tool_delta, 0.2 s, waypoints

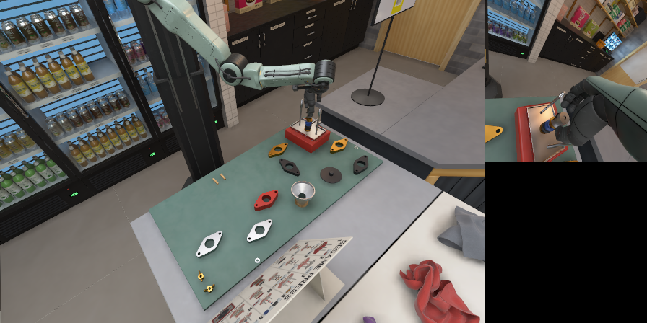R 243 649 923, 3 100 0, 9 0 100, 44, tips 19 25 148, 31 87 150, 8 88 150, -13 48 79. Base. Camera 1685, -7 72 69, 100 10 0

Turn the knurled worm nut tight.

R500501501t500500500i500499500m500500500r500500500 B500500499
